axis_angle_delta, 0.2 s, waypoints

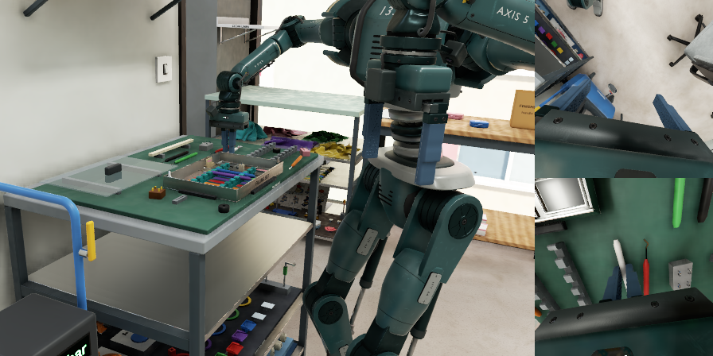R 317 -442 865, 0 0 -100, 77 -64 0, 10. L 360 478 1089, 0 0 -100, 0 100 0, 110. Base. Camera 725 993 1251, -34 -89 -30, -94 34 4

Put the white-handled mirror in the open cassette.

right gripper: 0.0
left position: 0.0 0.0 0.0
base: 0.0 0.0 0.0
